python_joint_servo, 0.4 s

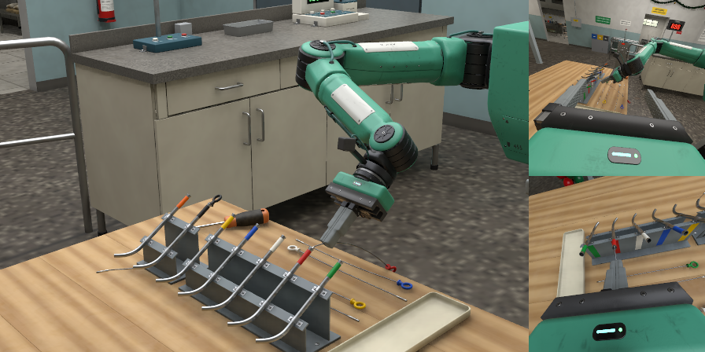R joints 94 22 -103 97 -140 67 87, 732 -33 947, 77 4 -63, 6 -100 0, 0. L joints 38 32 7 97 -69 87 -45, 602 291 1124, 21 -98 -7, -98 -20 -3, 110. Torso joints 578. Camera 1505 825 1492, -56 -75 -35, -80 60 -2
right.servo_j([1.639, 0.391, -1.806, 1.689, -2.449, 1.173, 1.523])
right.gripper.move(0.000)
left.servo_j([0.655, 0.567, 0.125, 1.687, -1.197, 1.526, -0.778])
left.gripper.move(0.110)
torso.move(0.578)

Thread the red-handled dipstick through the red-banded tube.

right.servo_j([1.657, 0.374, -1.779, 1.612, -2.274, 1.156, 1.396])
